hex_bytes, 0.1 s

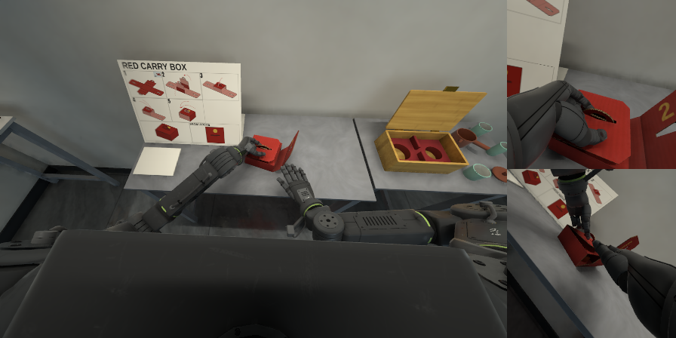R 123 551 207, -10 93 36, -24 -37 90, 25, tips 47 87 63, 23 121 81, 4 129 86, -15 121 82, -33 103 71. L 28 523 362, 78 61 15, 26 -10 -96, 20, tips 13 -17 105, 13 -63 106, 5 -37 62, -8 -34 54, -18 -34 48. Base. Camera 1377, 0 88 47, 100 0 0

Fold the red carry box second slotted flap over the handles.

824842817800800800B0580080080080080080080080080080080080080080080080581F8018558087BDBF4800800800800800800800800800800800800800800800800800800
